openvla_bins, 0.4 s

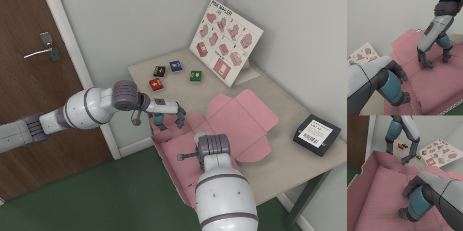R 109 164 995, 7 68 73, -1 -73 68, 39, tips 21 28 153, 30 88 154, 6 88 154. L -6 43 1048, 19 63 75, -92 39 -9, 37, tips 21 -29 153, 30 -86 155, 6 -87 155. Base. Camera 864, -7 -69 -72

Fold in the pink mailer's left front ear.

128 128 128 128 128 128 90 128 128 128 128 128 128 128 128 128 115 163 107 128 128 128 76 128 128 128 128 128 128 128 128 128 128 128 128
